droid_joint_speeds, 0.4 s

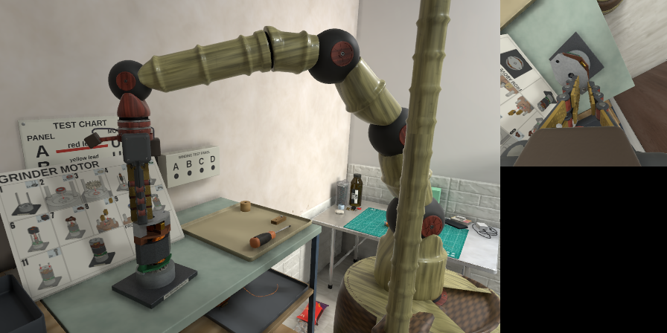R joints -57 19 15 69 0 77 167, 390 545 189, 0 0 -100, -94 34 0, 16. Torso joints 68. Camera -244 781 440, 74 -64 -22, -65 -76 0

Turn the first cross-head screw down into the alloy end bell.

[0.01, 0.01, -0.01, -0.02, 0.00, 0.01, -1.10, 0.88, 0.000]
